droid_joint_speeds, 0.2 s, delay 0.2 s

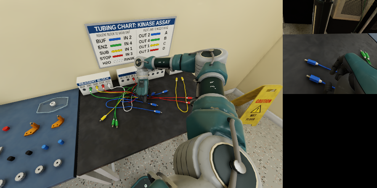R joints 101 67 -118 86 -56 96 81, 399 -361 41, -24 -21 -95, -50 86 -7, 9, tips 18 30 106, 18 64 108, 6 43 74, -10 41 66, -22 40 59. Torso joints 656. Base. Head -41 46. Camera 113 -58 528, 53 -45 -72, -65 -76 0

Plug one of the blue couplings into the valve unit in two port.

[-0.02, 0.06, -0.02, 0.04, -0.05, 0.00, -0.06, 0.91, 0.000, 0.000, 0.000, 0.000, 0.000, 0.000, 0.000, 0.000, 0.000, 0.000, 0.000, 0.000, 0.000, 0.000, 0.000, 0.000, 0.000, 0.000, 0.00, 0.00, 0.00]
